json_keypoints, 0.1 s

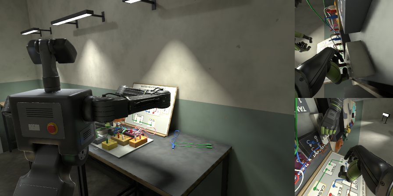R 590 -107 212, 67 -27 -69, 40 92 2, 12, tips 17 28 106, 17 67 108, 6 44 75, -10 40 66, -22 39 59. L 624 49 52, 80 -28 -53, 25 96 -12, 11, tips 17 -28 107, 17 -66 108, 7 -44 66, -10 -42 58, -22 -41 53. Base. Camera -681 -570 564, 95 22 -21, 22 -97 -4
{"right": {"points": [509.2, -74.4, 294.5, 583.2, -122.0, 211.3, 596.0, -92.3, 212.0], "thumb": [17.5, 27.8, 106.2], "index": [17.4, 66.6, 107.9], "middle": [5.8, 43.9, 74.6], "ring": [-9.8, 40.5, 66.0], "little": [-21.6, 38.9, 59.4]}, "left": {"points": [527.9, 82.0, 116.4, 627.7, 63.7, 50.4, 619.7, 33.6, 54.2], "thumb": [17.0, -28.4, 106.7], "index": [17.3, -65.7, 108.4], "middle": [6.6, -43.9, 65.7], "ring": [-10.0, -41.7, 57.8], "little": [-22.0, -40.7, 52.7]}, "base": [0.0, 0.0, 0.000]}

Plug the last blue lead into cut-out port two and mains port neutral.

{"right": {"points": [503.9, -99.3, 303.7, 572.0, -137.0, 211.0, 581.4, -106.1, 210.9], "thumb": [17.5, 27.7, 106.3], "index": [17.7, 66.1, 107.5], "middle": [5.7, 43.4, 74.1], "ring": [-9.8, 40.5, 66.2], "little": [-21.4, 38.9, 59.4]}, "left": {"points": [518.7, 84.0, 126.6, 618.7, 66.4, 60.6, 610.4, 34.9, 64.6], "thumb": [17.0, -27.3, 106.7], "index": [16.9, -66.3, 108.0], "middle": [6.6, -44.1, 71.6], "ring": [-10.0, -40.5, 62.8], "little": [-21.0, -39.9, 57.0]}, "base": [0.1, 0.1, 0.000]}
